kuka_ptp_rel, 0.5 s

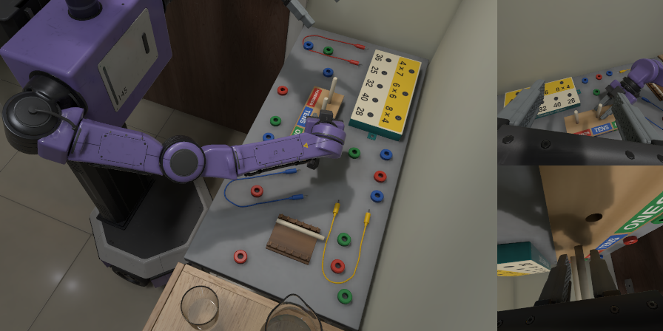R joints 64 -14 123 31 73 80 80, 554 203 60, -20 77 -60, -97 -24 0, 28. L joints 151 104 54 139 56 69 -4, 482 302 334, 84 -25 -48, -38 -91 -18, 94. Torso joints 721. Camera 629 -547 974, -19 49 -85, 93 38 1

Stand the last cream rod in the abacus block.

R: PTP_REL {A1 -0.21, A2 18.77, A3 -5.32, A4 26.50, A5 -7.18, A6 -1.32, A7 -0.88}
L: PTP_REL {A1 -0.01, A2 0.11, A3 0.05, A4 0.03, A5 0.01, A6 0.05, A7 -0.10}
